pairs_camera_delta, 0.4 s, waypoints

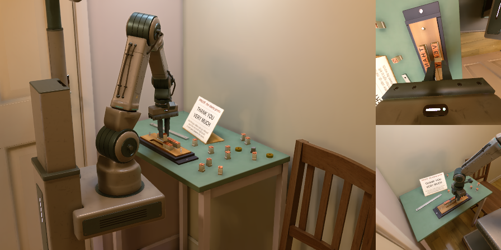R -96 36 2138, 1 94 34, -87 18 -47, 15. Base. Camera 843, 0 -94 -34

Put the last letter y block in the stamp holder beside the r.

position x=-9 y=-3 z=+13 rotation rx=-0.2 ry=-5.6 rz=-1.6 grip=-3 | base forward=+0 left=+0 turn_left=+0.0
